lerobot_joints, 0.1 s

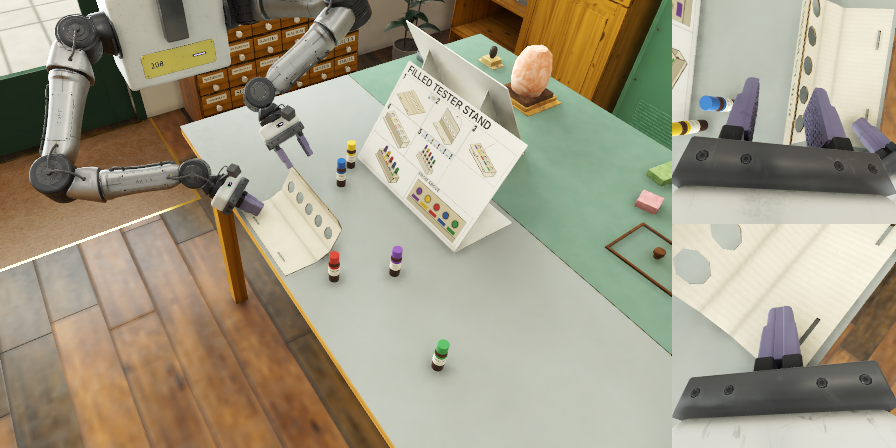R joints 54 31 -76 105 23 -38 -138, 568 -1 25, 63 62 -46, 71 -71 0, 0. L joints 108 26 -117 112 -129 79 90, 582 115 153, 71 21 -67, 2 -96 -28, 46. Torso joints 298. Base. Camera 1516 -334 986, -60 36 -72, 50 86 1
{"right_j1.pos": 54.1, "right_j2.pos": 31.4, "right_j3.pos": -75.5, "right_j4.pos": 105.3, "right_j5.pos": 23.0, "right_j6.pos": -38.2, "right_j7.pos": -138.1, "right_grip.pos": 0, "left_j1.pos": 108.4, "left_j2.pos": 25.6, "left_j3.pos": -117.2, "left_j4.pos": 111.7, "left_j5.pos": -128.9, "left_j6.pos": 79.1, "left_j7.pos": 89.6, "left_grip.pos": 49, "t1.pos": 298.2, "forward.pos": 0.0, "left.pos": 0.0, "turn_left.pos": 0.0}

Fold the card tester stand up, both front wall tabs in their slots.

{"right_j1.pos": 53.7, "right_j2.pos": 31.3, "right_j3.pos": -76.3, "right_j4.pos": 104.9, "right_j5.pos": 23.3, "right_j6.pos": -38.7, "right_j7.pos": -138.1, "right_grip.pos": 0, "left_j1.pos": 107.9, "left_j2.pos": 32.3, "left_j3.pos": -116.2, "left_j4.pos": 110.6, "left_j5.pos": -129.8, "left_j6.pos": 72.6, "left_j7.pos": 86.4, "left_grip.pos": 92, "t1.pos": 297.3, "forward.pos": 0.0, "left.pos": 0.0, "turn_left.pos": 0.0}
